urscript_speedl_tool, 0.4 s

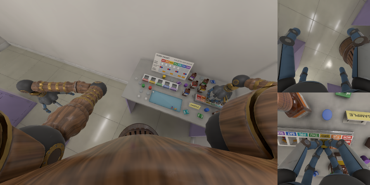R 657 788 331, 0 100 -1, -46 1 89, 18, tips 0 -19 179, 18 0 179, -1 19 179, -17 0 179. L -682 773 287, 0 100 0, 67 0 74, 195, tips 0 110 179, 110 0 179, 0 -110 179, -110 0 179. Camera 845, 0 90 45, 100 0 0

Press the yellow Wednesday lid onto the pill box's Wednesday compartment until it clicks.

speedl(in_tool([0.003, 0.003, -0.002, 0.00, 0.00, 0.00]), a=5) # right
rq_move(251) # right
set_thumb([0.000, 0.000, 0.000]) # right
set_index([0.000, 0.000, 0.000]) # right
set_middle([0.000, 0.000, 0.000]) # right
set_ring([0.000, 0.000, 0.000]) # right
speedl(in_tool([0.000, 0.000, 0.000, 0.00, 0.00, 0.00]), a=5) # left
rq_move(0) # left
set_thumb([0.000, 0.000, 0.000]) # left
set_index([0.000, 0.000, 0.000]) # left
set_middle([0.000, 0.000, 0.000]) # left
set_ring([0.000, 0.000, 0.000]) # left
